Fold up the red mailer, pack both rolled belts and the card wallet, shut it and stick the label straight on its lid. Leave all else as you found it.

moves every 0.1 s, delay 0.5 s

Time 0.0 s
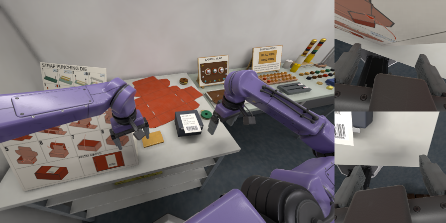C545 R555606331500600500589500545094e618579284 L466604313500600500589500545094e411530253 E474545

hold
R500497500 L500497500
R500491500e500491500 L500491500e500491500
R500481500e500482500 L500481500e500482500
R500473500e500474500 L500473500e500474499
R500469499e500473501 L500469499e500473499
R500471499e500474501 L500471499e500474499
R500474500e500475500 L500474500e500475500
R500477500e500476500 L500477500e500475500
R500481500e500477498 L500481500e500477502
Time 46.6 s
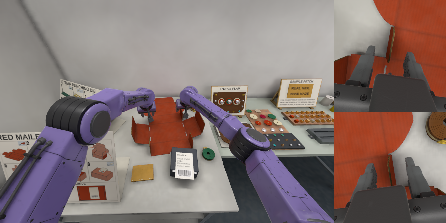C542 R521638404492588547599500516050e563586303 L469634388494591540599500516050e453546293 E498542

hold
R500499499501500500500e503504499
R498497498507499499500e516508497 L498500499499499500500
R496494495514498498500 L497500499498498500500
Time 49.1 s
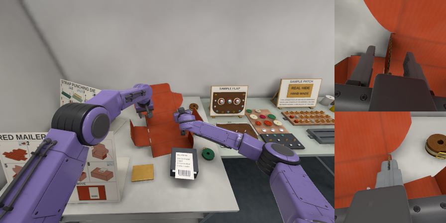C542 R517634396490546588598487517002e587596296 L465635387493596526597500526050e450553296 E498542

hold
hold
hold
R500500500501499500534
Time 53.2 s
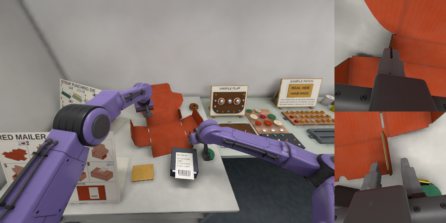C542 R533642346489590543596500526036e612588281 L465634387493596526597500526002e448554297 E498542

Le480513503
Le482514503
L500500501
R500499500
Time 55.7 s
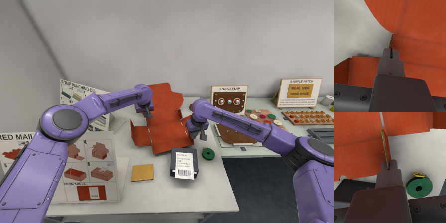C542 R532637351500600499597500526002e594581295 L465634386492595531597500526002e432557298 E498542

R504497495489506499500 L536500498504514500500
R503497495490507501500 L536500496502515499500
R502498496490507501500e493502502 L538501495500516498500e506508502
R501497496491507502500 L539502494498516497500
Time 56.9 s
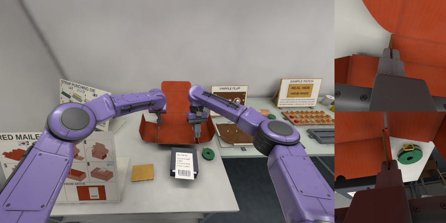C542 R538634347506586449600497507002e576576303 L486633388499589546600503497002e439557298 E498542

hold
hold
R499500500498500500500
hold
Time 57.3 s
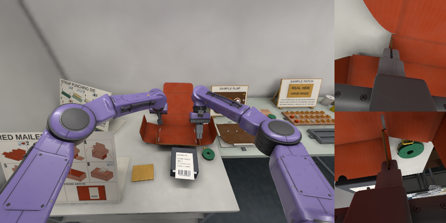C542 R540634343499584446600499496002e583575301 L488633386502590543600501494002e439557298 E498542

R501501502494500500506
R501502506488500500500
R501504512490500500500
R500507515501500500500
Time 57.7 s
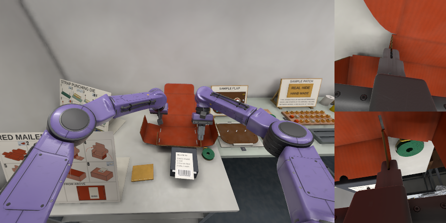C542 R540634343497584446600500494002e584575300 L488633385503591542600500494002e439558298 E498542

R501510516513500499500
R502513517521500498506
R502516519525501498506
R502518519526501498500
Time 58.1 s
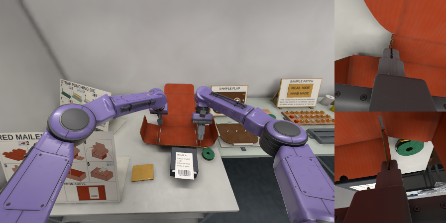C542 R541634345496578438600500494002e575576303 L488633386502591542600500494002e439557299 E498542

R502518517526501499500
R501516513526501498500
R501513509522500499500
R500510505514500499500
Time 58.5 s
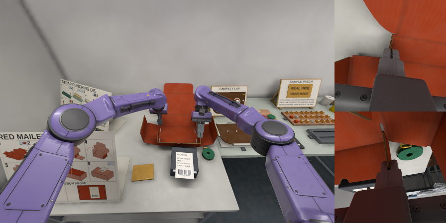C542 R541636350497586449600500495003e579576303 L487633387502590543600500495002e439558300 E498542

hold
hold
hold
hold
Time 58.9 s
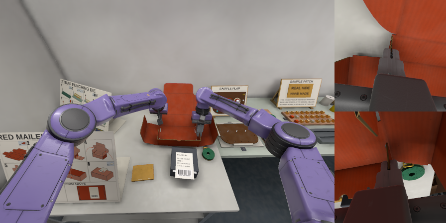C542 R541640354499597475600500494003e590575299 L487633386502590543600500495002e439558299 E498542

R501504503 L503500498507501499500
R502503506 L503499497514500499500
R504502512 L504499499519500499500
R505502518 L504500503519501499500e509476491
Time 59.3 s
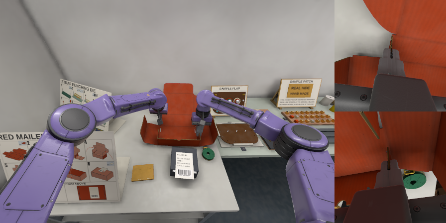C542 R541640355499598482600500495003e591575298 L487633386502590543600500495002e439558299 E498542

R505502521 L504501506519501499500e517482492
R505502521 L504501506520501499500e522486493
R505501521 L504503506520500500500
R505501521 L504504506520500500500
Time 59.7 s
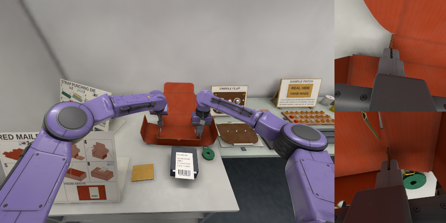C542 R542640357499598482600500494003e590575299 L488633386502584555600500495002e439551297 E498542

R505501522 L505505507520500500500
R504501520 L505506507520501500500
R503503515 L503507503520501500500
R501505509 L502508496519501500500
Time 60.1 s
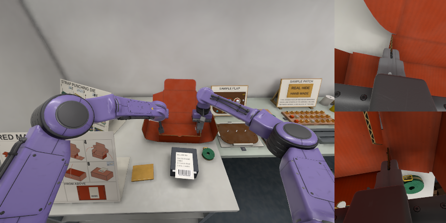C542 R544641363499598482600500494003e585576301 L489633387503568573600500495002e446546294 E498542

R500505504 L502509493516501499500
R500505503502500500500 L502508495512501500500e493519507
Re507504498 L502507499
hold
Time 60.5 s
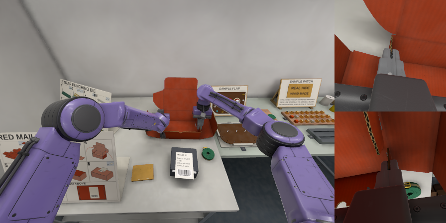C542 R545641369499598482600500495003e578577303 L490634389503551586600501496002e448550296 E498542

L502506501501501500500
hold
hold
R500505502502500500540
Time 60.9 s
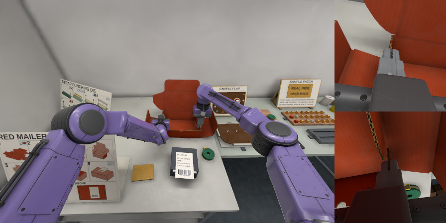C542 R545641370499598483600500495003e578577303 L491635387503534594600501496002e446555298 E498542

R500505502502500500540
R501503502501500500540
R501500502501500500540
R500500502500500500540
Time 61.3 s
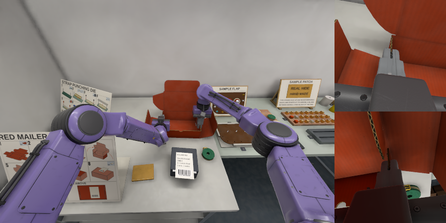C542 R545641370499599483600500495003e578578303 L491636387504533594600501496002e446556298 E498542

R500501502500500500513
hold
hold
R500499501500500501500
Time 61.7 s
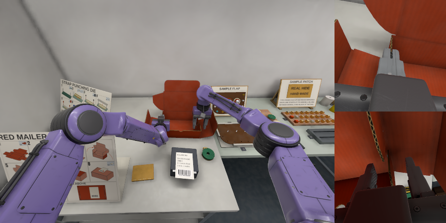C542 R545642370499599484600500495081e579578303 L491635387504533594600501496002e446555298 E498542

R499489500502500504500
R498477498504501509500e526493492
R499464498506501514500e535490489
R502457501507501518500e537490485
R511454509508500520500e533492485
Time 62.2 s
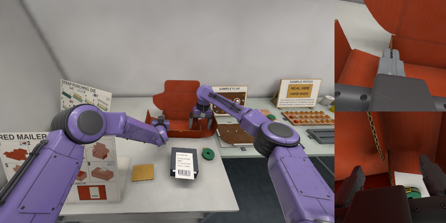C542 R545642370499599485600500495094e579578303 L491635387504533594600501496002e446555298 E498542

R519457516508500521500
R526466518507500518500
R529477516505501515500
R529491510
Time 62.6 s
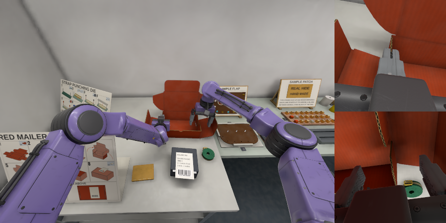C542 R545628370482598493598518495094e589574299 L491635387504533594600501496002e446555298 E498542

R528506505502501505500
R519529502503501507500e515519489
R509548502505502511500e517530487
R500560502504502515500e512536487
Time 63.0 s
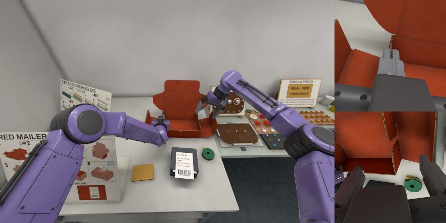C542 R552617374463593501593537497094e597573295 L491635387504533594600501496002e446555298 E498542

R497560502503502516500e505534492
R494546501501501513500e499526496
R490530501501500509500e496518500
R486513502
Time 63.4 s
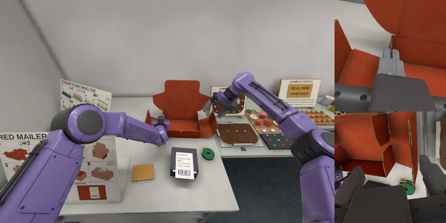C542 R560624375454589505589546497094e603578291 L491635387504533594600501496002e446555298 E498542

R484503502500500502500
R486489502500500502500
R487476502500500504500
R484467502500500507500
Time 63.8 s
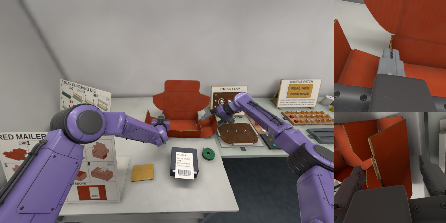C542 R557642376439579508579561498094e603588289 L491635387504533594600501495002e446555298 E498542

R477466502500500510500
R468473502500500512500e497501502
R465482503500500513500e494507502
R473492502500500509500
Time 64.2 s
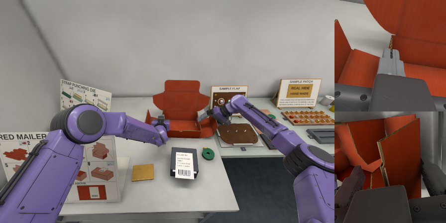C542 R553638376437577508578563498094e603588290 L491635387504533594600501495002e446555298 E498542

R486499502
hold
hold
hold
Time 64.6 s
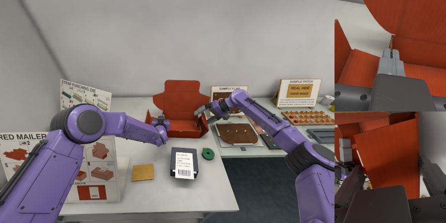C542 R543628376428569508569573498094e602587290 L491635387504533594600501495002e446555298 E498542

hold
R506513501498498500464
R510521500496497499500
R510521500
R503511500498499499500
R500507501499500495500
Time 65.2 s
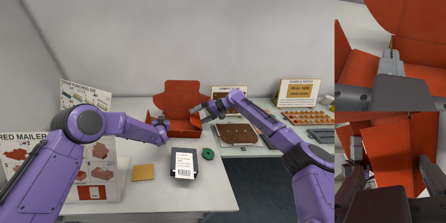C542 R539627376425566508566575498094e601588291 L491635387504533594600501495002e446555298 E498542

R497506502499500489500
R496508502499500483500
R495509502500500479500
R496511502502502478500e496490504
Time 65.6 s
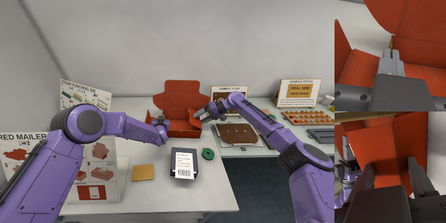C542 R542632376426567504567575497058e599589292 L491635386504533594600501495002e446555298 E498542

R497510502505504478500
R498510502507505478500
R499509502509504478500
R500509503510504479500
